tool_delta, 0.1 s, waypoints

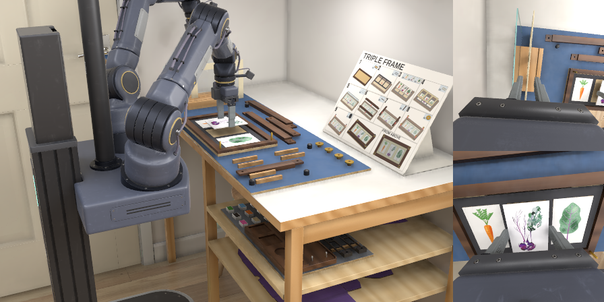R -16 591 1793, 0 100 -1, 39 -1 -92, 84. L -99 427 2171, 22 97 10, 39 0 -92, 24. Camera 653, -1 37 93, 100 3 0

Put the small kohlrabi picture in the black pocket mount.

R500499519501500500490 L500499500500499501500
